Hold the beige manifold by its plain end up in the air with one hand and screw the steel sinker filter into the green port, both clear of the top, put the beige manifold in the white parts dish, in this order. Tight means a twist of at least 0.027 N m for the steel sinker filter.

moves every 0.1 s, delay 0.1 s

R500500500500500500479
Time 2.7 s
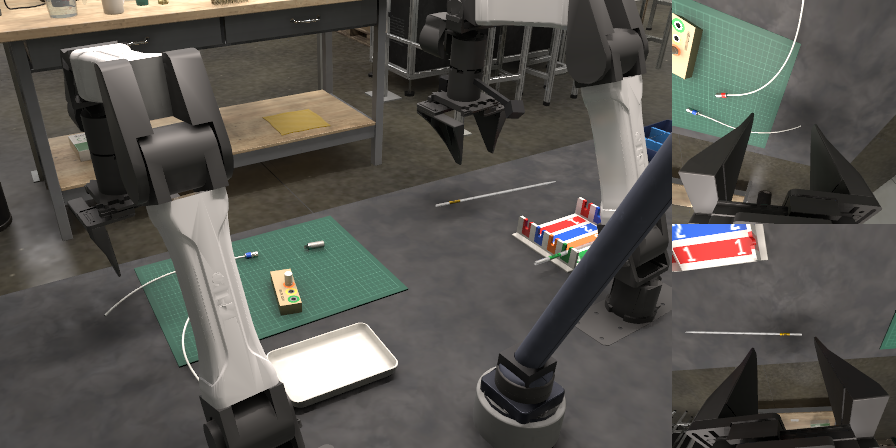C531 R560618508499600500416499446075 L436620427500600501417501445075

R491501497503503501500
R478502492507509503500
R464503482510513504500
R453503472512514505500
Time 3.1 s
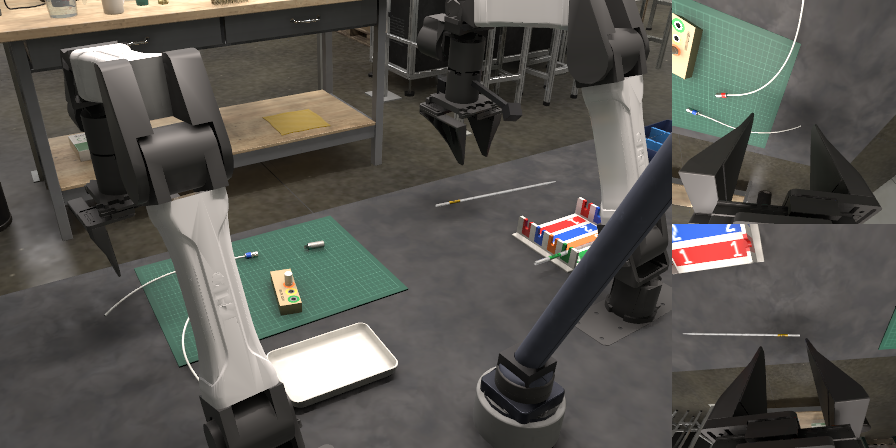C531 R558619506499600502415500447054 L436620427500600501417501445075

R446503464513514506500
R444504460513514506500
R443505458513514506500
R443508458513514506500
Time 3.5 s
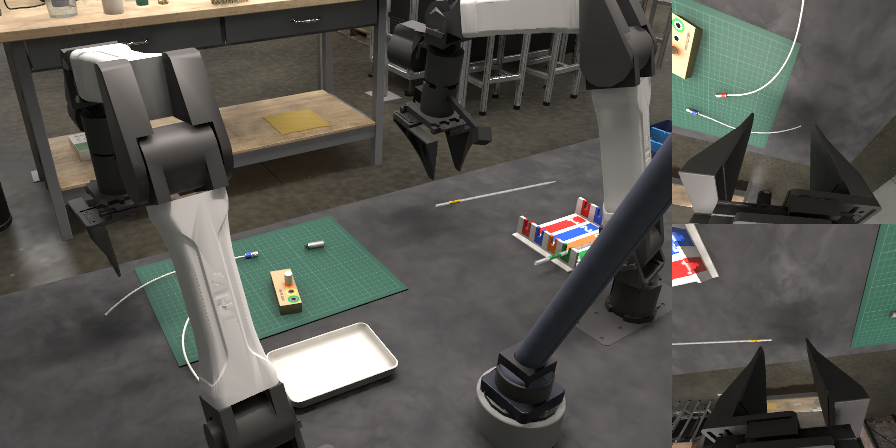C531 R543620493495599511412501453054 L436620427500600501417501445075

R443510458513514506500
R442510456513514506500
R442510456513514506500
R442510456513514506500
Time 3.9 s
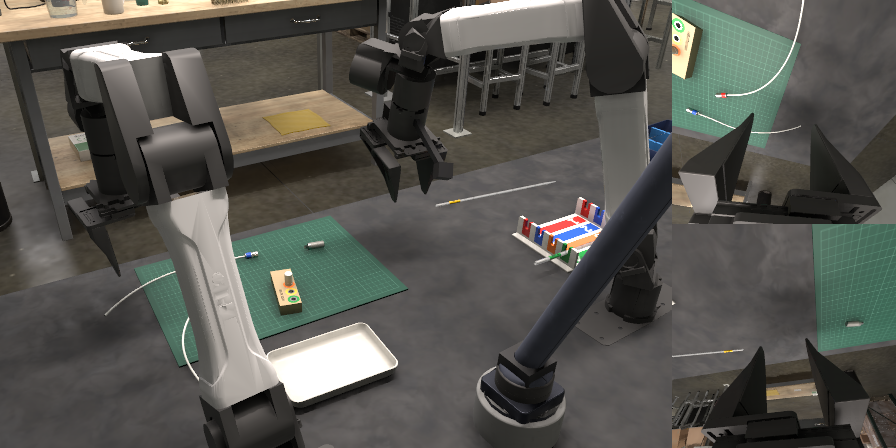C531 R527622477492597521409502459054 L436620427500600501417501445075

R445510456513514505500
R450511456513513503500
R453513456512513502500
R456515455512512501500
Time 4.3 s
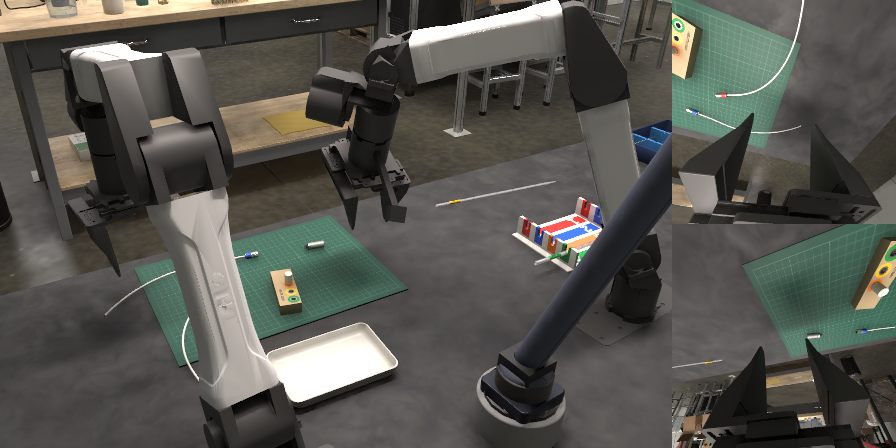C531 R513625464490595531407502464054 L436620427500600501417501445075

R459516457512511501500
R461516458511510501500
R464514462510509501500
R468512467509507501500
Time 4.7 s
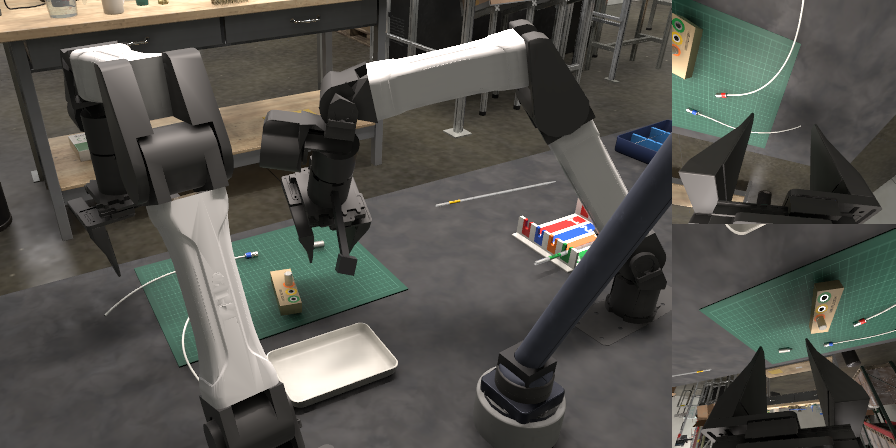C531 R496630447489591541405502470054 L436620427500600501417501445075

R473509474508506501500
R478508480506505501500
R485505488505504501500
hold
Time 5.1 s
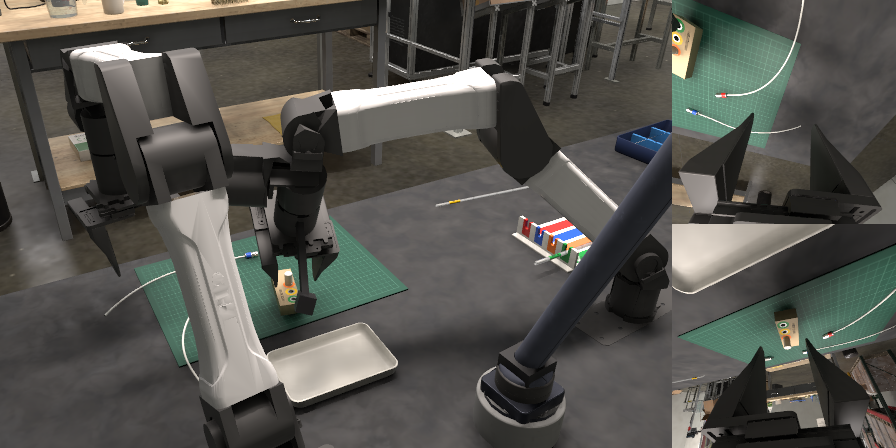C531 R486633438487588546404500474054 L436620427500600501417501445075

hold
R503501502
hold
hold
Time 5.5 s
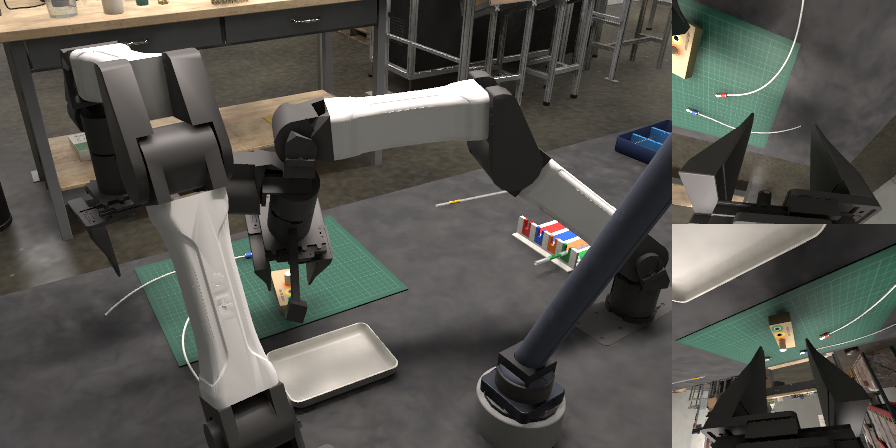C531 R484634436487587548403500475054 L436620427500600501417501445075

R501502503
R495506507499499501500
R490512512497498502500
R489520518496499502500
R488525521496499502500
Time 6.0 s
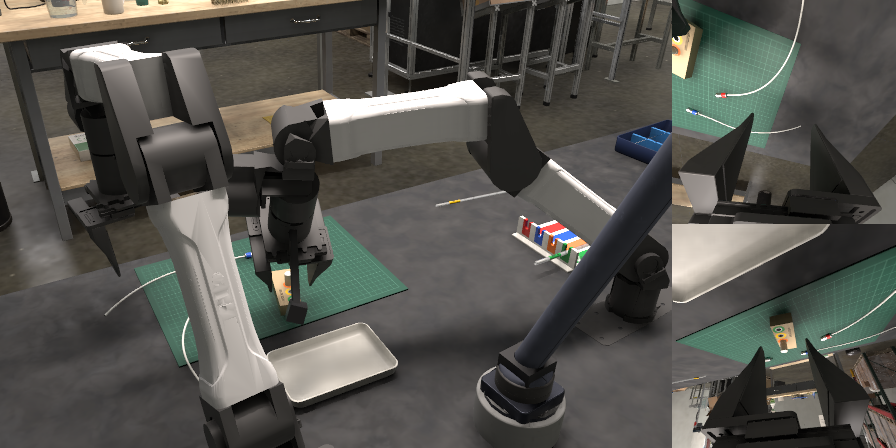C531 R484635437489587548403501476054 L436620427500600501417501445075

R491525519497499502500
R493523515498499501500
R494519511498499501500
R494513507
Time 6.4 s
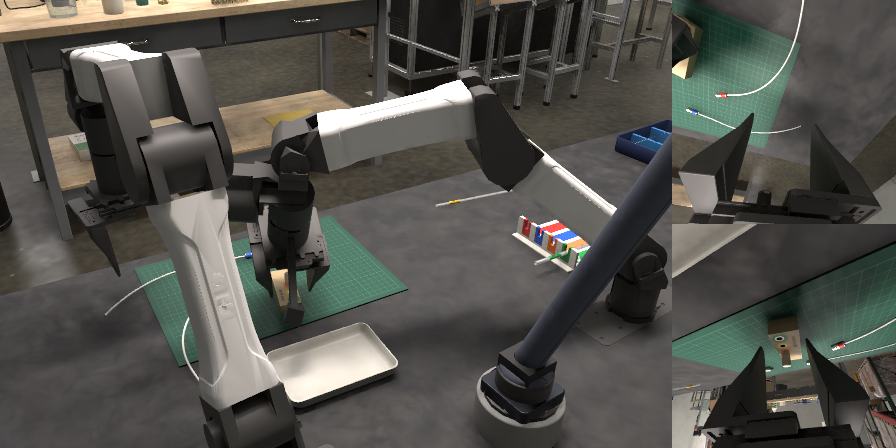C531 R483643444491588546403502477054 L436620427500600501417501445075

R496509503499499501500
R497506501
hold
hold
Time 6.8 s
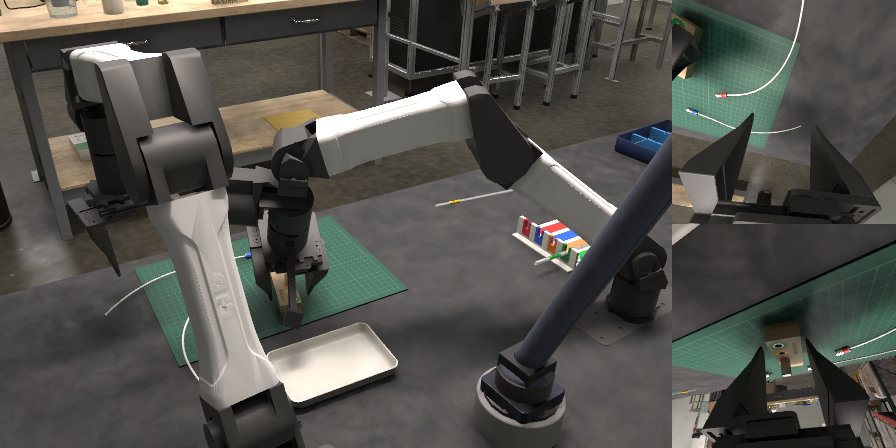C531 R483646446490588546403501477054 L436620427500600501417501445075

hold
R499503499499500500460
R499503499499500500460
R499503499499500500460
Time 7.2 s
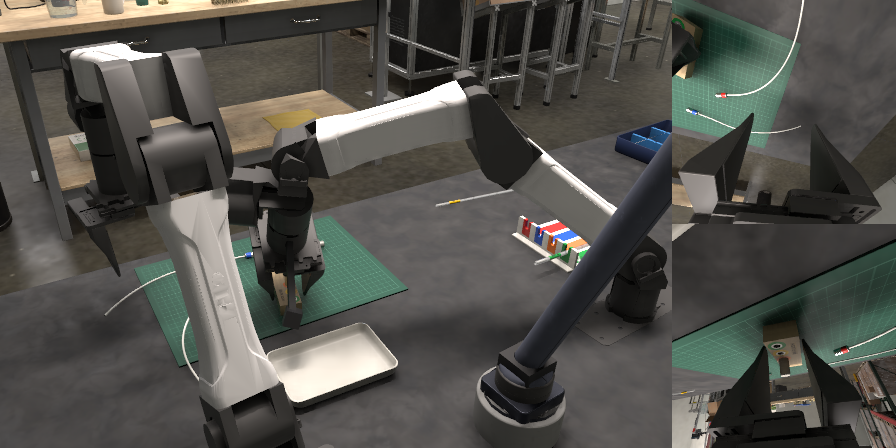C531 R482646446490588546403501477045 L436620427500600501417501445075

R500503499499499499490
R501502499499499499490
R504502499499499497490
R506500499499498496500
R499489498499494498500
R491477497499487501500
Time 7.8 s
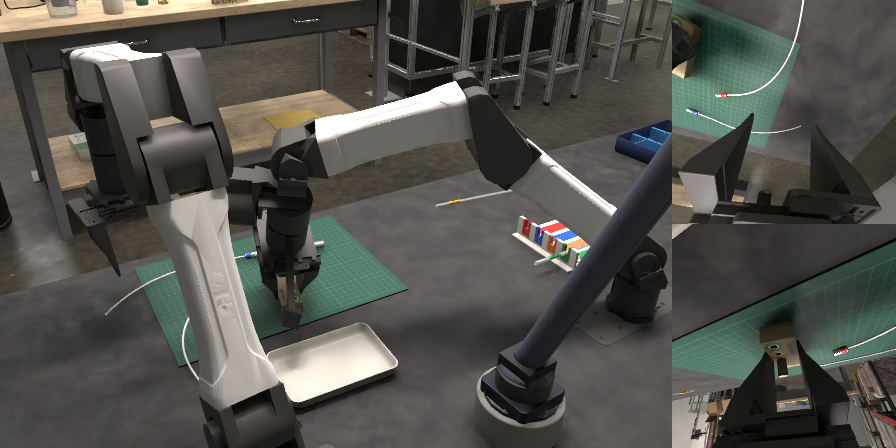C531 R482646446490588545403501476031 L436620427500600501417501445075

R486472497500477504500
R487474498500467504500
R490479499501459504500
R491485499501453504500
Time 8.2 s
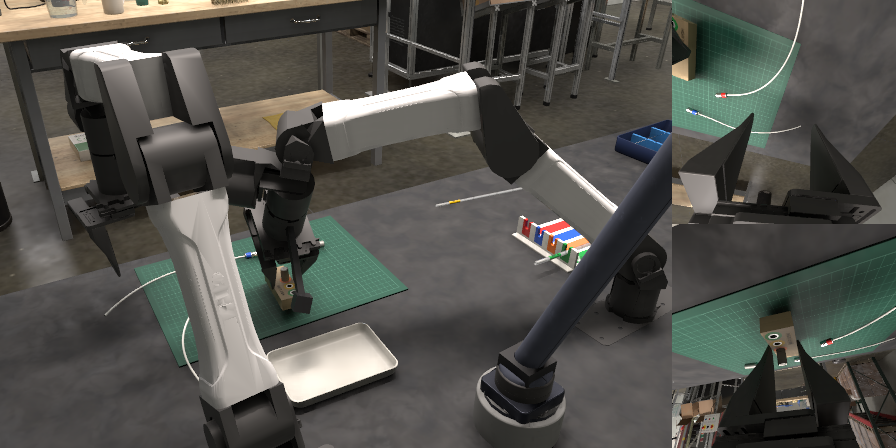C531 R481639445481589542409500459032 L436620427500600501417501445075

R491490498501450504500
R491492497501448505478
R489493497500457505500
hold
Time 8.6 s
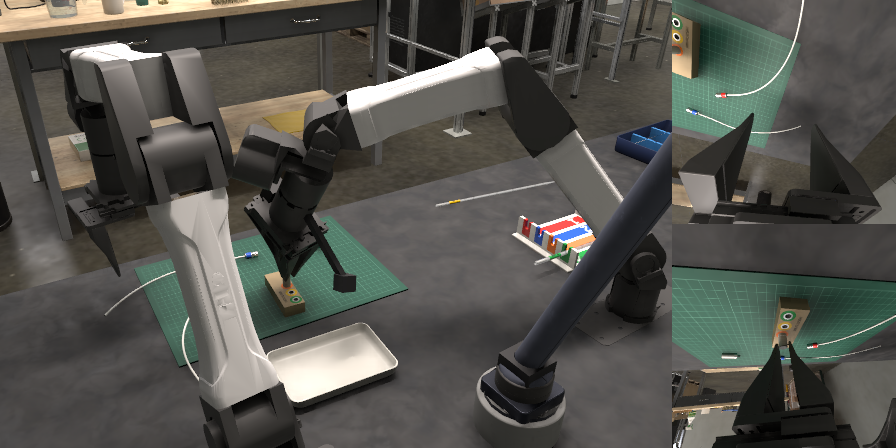C531 R483637446466589531433500426002 L436620427500600501417501445075

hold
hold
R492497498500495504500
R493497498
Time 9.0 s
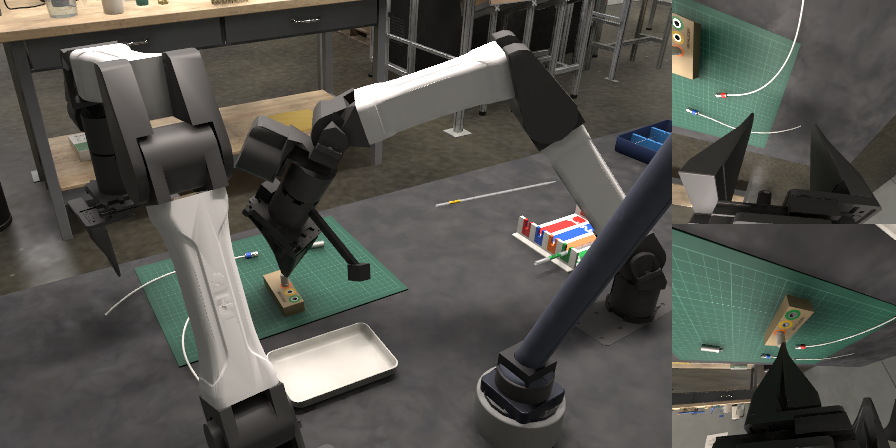C531 R481636445459588524448499415000 L436620427500600501417501445075

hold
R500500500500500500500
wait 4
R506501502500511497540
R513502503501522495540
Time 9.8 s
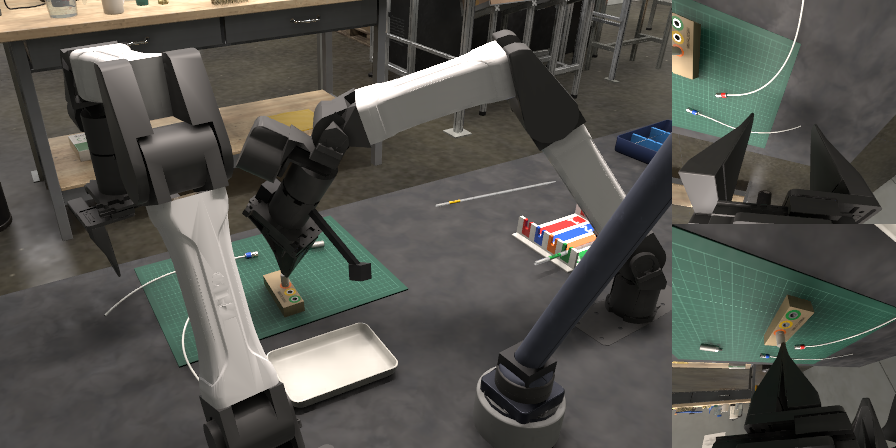C531 R481636445459588524449500414000 L436620427500600501417501445075

R516502503501533493540
R518502502502539492526
R512500500502541494500
R505500500502540496500
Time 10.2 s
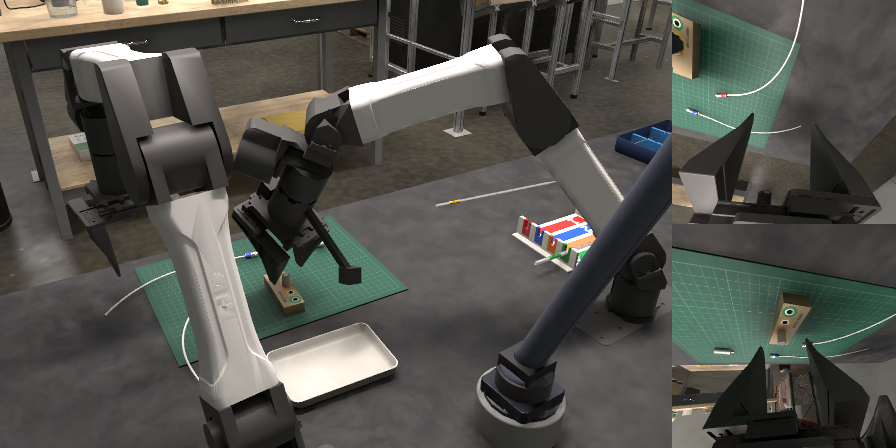C531 R481636445466589531433501426054 L436620427500600501417501445075

R497505500502535499500
R493513500501528501500
R497521501501520500500
R501525501
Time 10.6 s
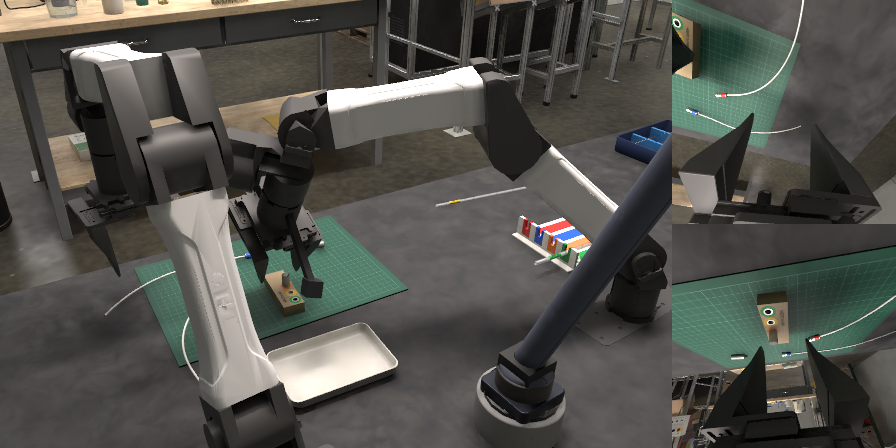C531 R478636444477589540413500451054 L436620427500600501417501445075

R504523501
R505519501501504499500
R501513501
hold
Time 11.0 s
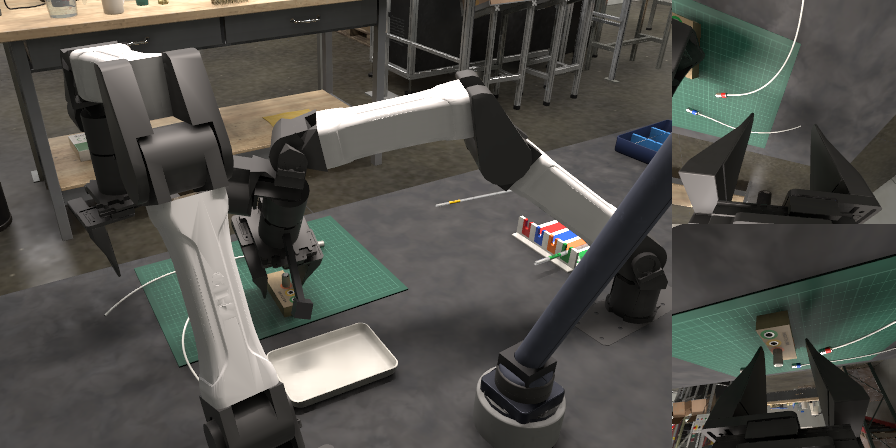C531 R480644444484589542409503459054 L436620427500600501417501445075

hold
R496499501501501502500
hold
hold
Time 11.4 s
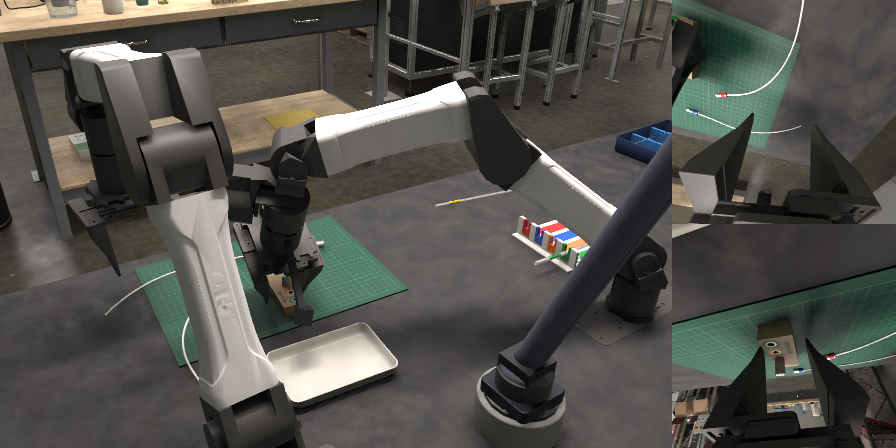C531 R480645444484589543408503460054 L436620427500600501417501445075

R498498501501501501460
R498499501501501501460
R498499501501501501460
R498500500501501501468
R499500500
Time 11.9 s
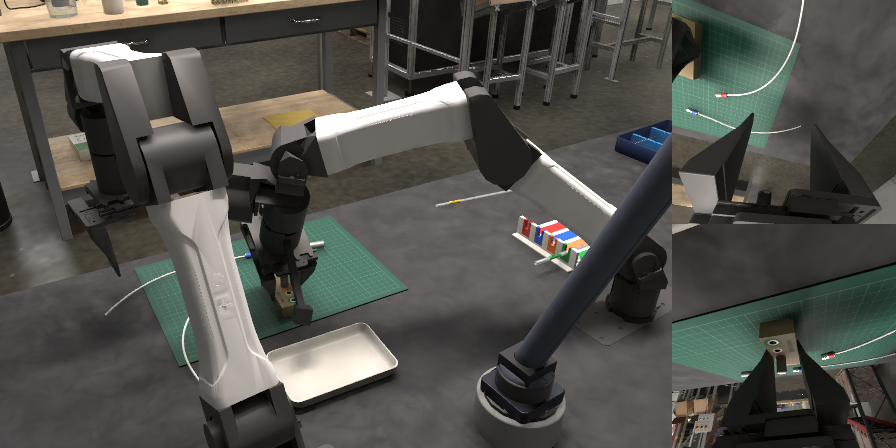C531 R480645444484589543408503460031 L436620427500600501417501445075

R502500501501500499500
R504498501501499497500
R497488501500493499500
R490477500500486502500
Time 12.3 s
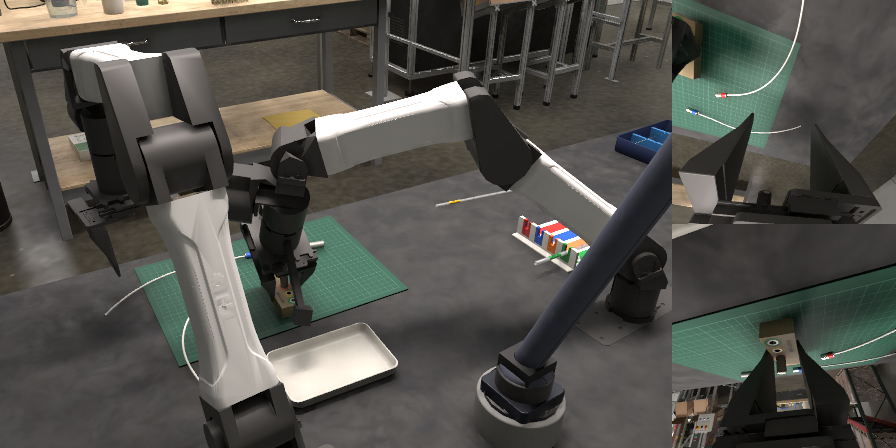C531 R480645444484589543408503460031 L436620427500600501417501445075

R488475500499475503500
R489476498499465504500
R492480498499456504500
R495486499499450504500
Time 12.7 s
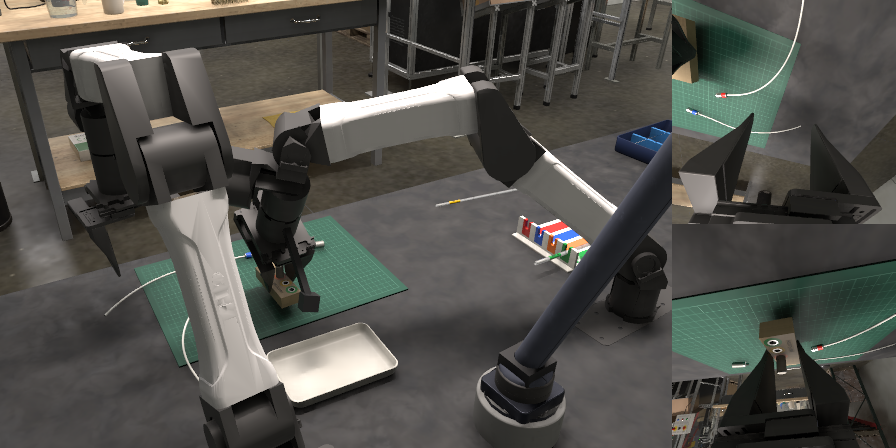C531 R479639444478589540415502447031 L436620427500600501417501445075

R495490499499447505500
R494492499499445506500
R493494498499444507500
R494496497499444507500
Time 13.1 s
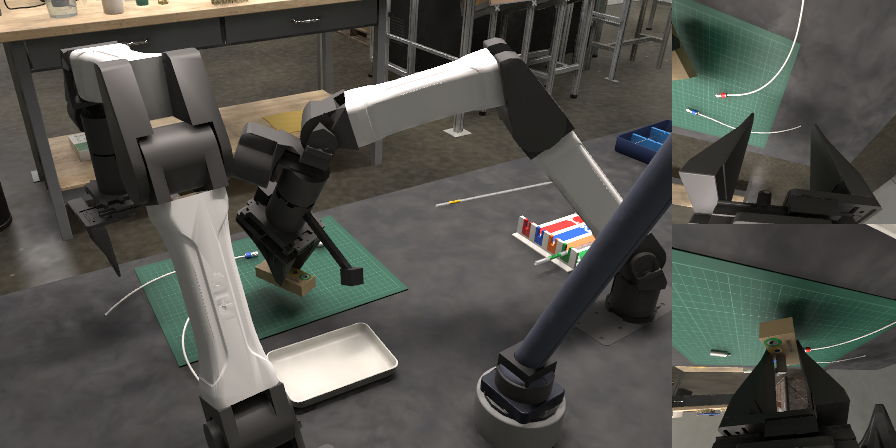C531 R482637445465590525444501417031 L436620427500600501417501445075

R495498497499445507500
R495499498499447507500
R494501499499451508500
R493503500500457508500
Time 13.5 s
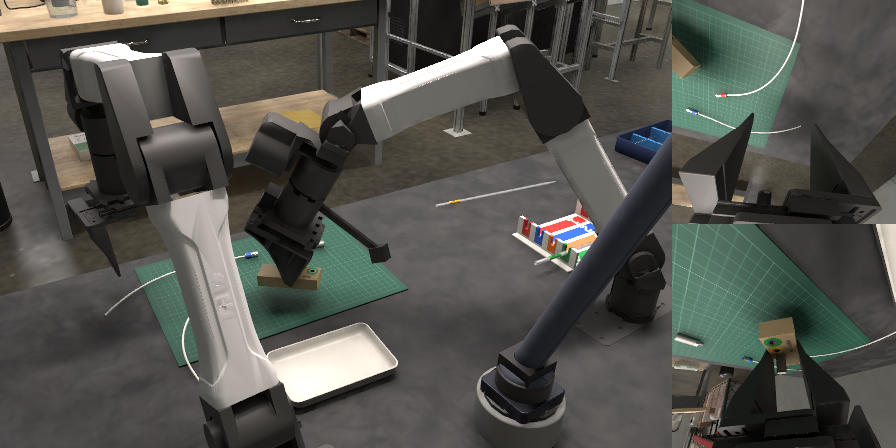C531 R483638445456590507482499402031 L436620427500600501417501445075

R494509501500466507500
R496514501500474505500
R497517500
R498518499499489502500
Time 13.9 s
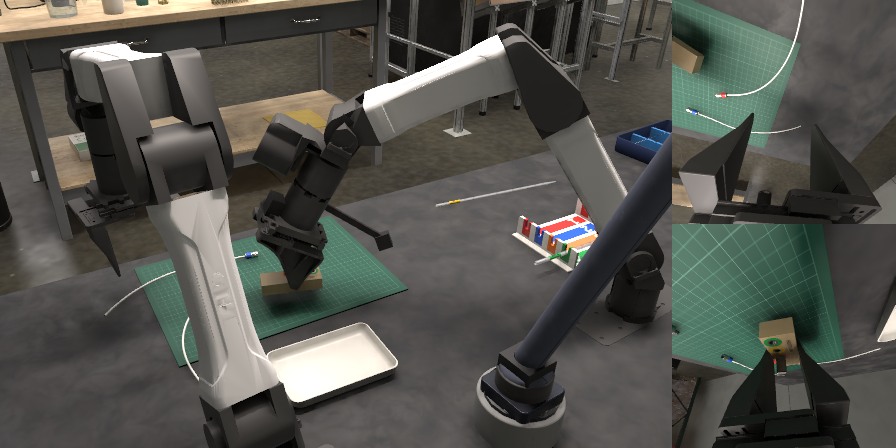C531 R484641447454588488521498402031 L436620427500600501417501445075

R498514498
hold
hold
R496503500
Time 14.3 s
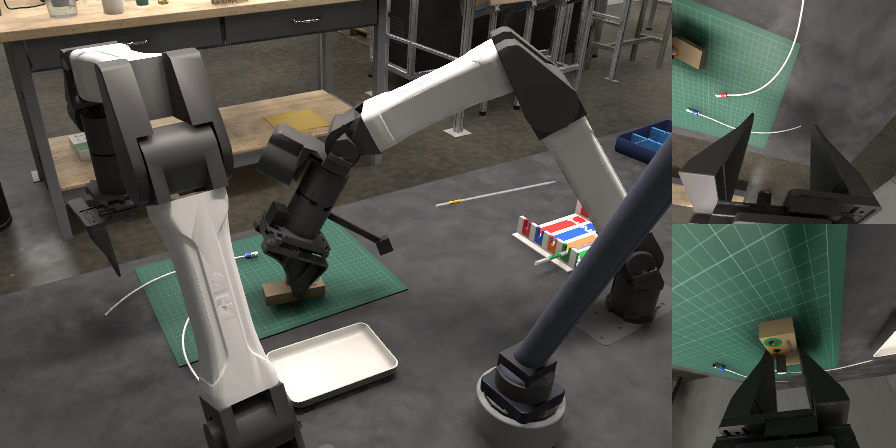C531 R484645446455588484529497404031 L436620427500600501417501445075

hold
hold
R500500500500500500500
hold
hold
hold
R500500500
hold
hold
hold
R500500500
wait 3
R500500500500500500522 L500500500500500500479
hold
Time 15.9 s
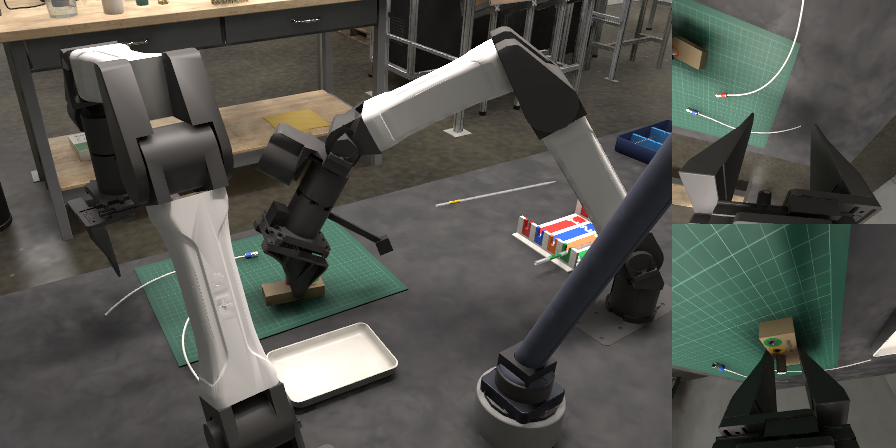C531 R484645446455588483529497404033 L436620427500600501417501445075

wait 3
R500502500 L499500503502502500500
R500504499500499499500 L499501506504505500500
R503498499 L502501511508512499500
R505490498500499498500 L508502515513520497500
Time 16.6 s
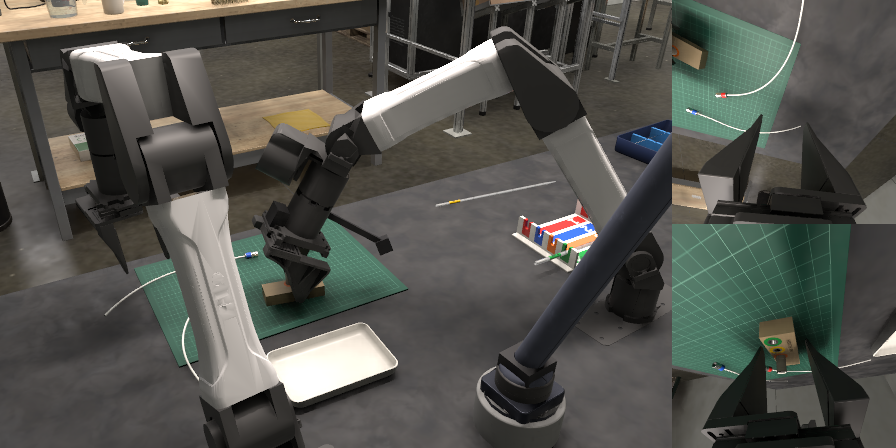C531 R484645446455588483529497404053 L436620427500600501417501445054

R505480498 L515501518517529496500
R503471499500498499500 L522502519521536495500
R499465502499497503500 L527503520523541494500
R496463507499495506500 L529504520525544493500
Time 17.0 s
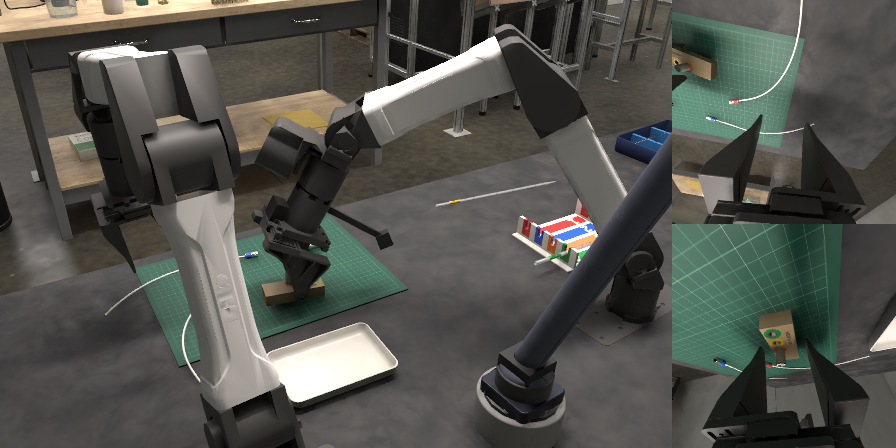C531 R484641446455588483530497405053 L440621429505599511408508462054

R500469516498495508500 L530505521526546493500
R504478527498495510500 L531505521527547493500
R510488535497496510500 L531506520528548494500
R512494538497495511500 L532506520529548494500
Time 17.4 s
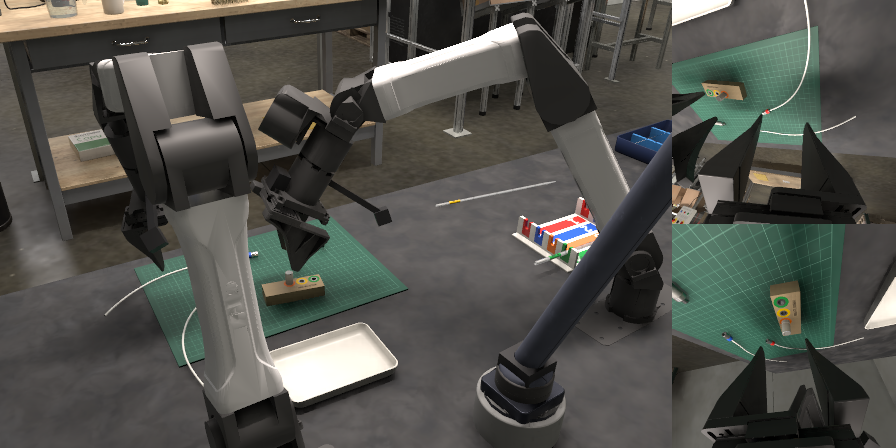C531 R483632449450585482532498405053 L447622432517596524402518497054

R510496538497495512500 L532507519529548494500
R509496538497495513500 L533507519529548493500
R508497535498495513500 L533509517528548493500
R507498532498496512500 L533511516527547493500
